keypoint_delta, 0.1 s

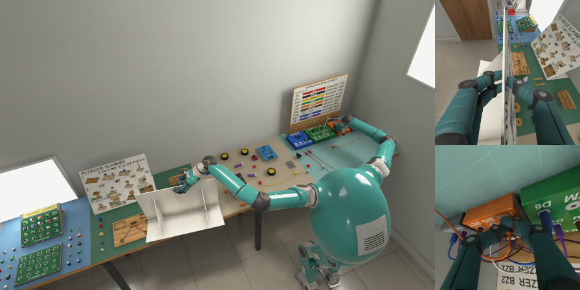R 836 1430 1730, 9 81 57, -99 5 9, 0, tips 0 -4 142, 12 -4 141, -12 14 148. L -302 1090 929, -78 62 -11, -16 -2 99, 0, tips 0 5 145, 12 -11 145, -12 -6 145. Base. Camera 2305, -6 66 75, 100 8 0

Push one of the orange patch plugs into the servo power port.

R501514501501502496501502496t500526482i500487493m500467482 L501498502500501500500501500t500474483i500521489m500527483 B500500500
